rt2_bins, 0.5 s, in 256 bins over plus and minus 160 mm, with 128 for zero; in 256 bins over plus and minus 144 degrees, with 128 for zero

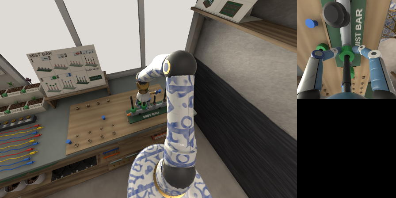R 510 -18 851, 0 0 -100, -83 56 0, 32, tips 0 -23 146, 22 12 146, -21 12 146. Base. Camera 15 124 1515, 62 -22 -75, -34 -94 0

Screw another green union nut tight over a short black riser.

0 128 128 128 128 128 101 224 128 128 128 128 128 128 128 128 128 128 128 128
